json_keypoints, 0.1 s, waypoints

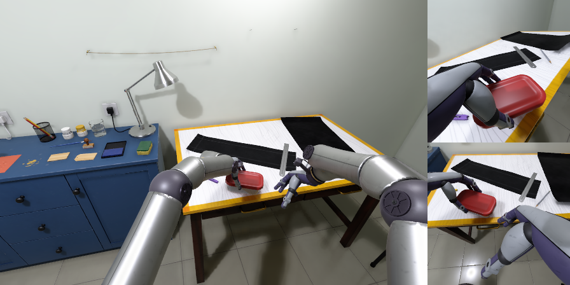R 633 -145 870, -29 46 -84, 95 1 -32, 106, tips 17 -12 136, 28 115 137, 6 116 138, -11 31 88. L 760 16 819, 6 -42 -90, -100 3 -8, 91, tips 17 1 137, 28 -107 138, 6 -106 138, -17 -105 134. Camera 58 16 1464, 82 15 -55, 18 -98 0
{"right": {"points": [667.0, -200.4, 971.1, 573.0, -145.9, 890.2, 692.0, -145.1, 850.0], "thumb": [16.5, -12.4, 135.6], "index": [28.4, 114.7, 137.3], "middle": [5.5, 115.8, 137.9], "ring": [-10.9, 30.7, 88.1]}, "left": {"points": [753.3, 67.3, 927.5, 704.8, 18.3, 814.7, 815.7, 14.6, 823.5], "thumb": [16.7, 1.5, 136.9], "index": [27.6, -106.7, 138.5], "middle": [5.5, -106.0, 137.9], "ring": [-16.7, -105.4, 133.8]}}

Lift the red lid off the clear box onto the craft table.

{"right": {"points": [681.2, -205.4, 935.8, 588.9, -138.2, 862.8, 708.1, -135.2, 823.1], "thumb": [16.4, -12.1, 135.7], "ring": [-11.1, 31.0, 88.5]}, "left": {"points": [755.4, 68.8, 922.6, 712.4, 18.9, 811.2, 809.0, 14.8, 817.9], "thumb": [17.3, -47.5, 131.0], "index": [25.6, -79.1, 139.4], "middle": [5.5, -91.2, 137.2], "ring": [-16.2, -98.3, 134.6]}}
